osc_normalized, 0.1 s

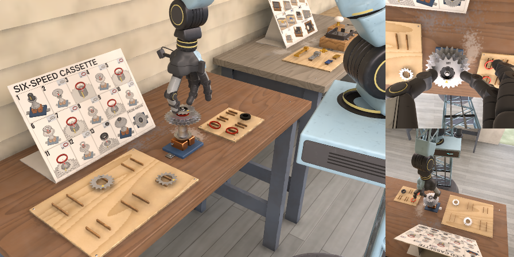R 580 46 157, 7 1 -100, -12 -99 -2, 47, tips 0 -38 175, 30 95 176, 0 32 177, -30 95 177. Camera 19 995 693, 42 -76 -50, -87 -49 0

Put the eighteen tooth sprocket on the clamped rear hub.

[-0.005, 0.001, -0.001, -0.012, -0.024, -0.001, 0.57, 0.000, 0.000, 0.000, 0.000, 0.000, 0.000, 0.000, 0.000, 0.000, 0.000, 0.000, 0.000]
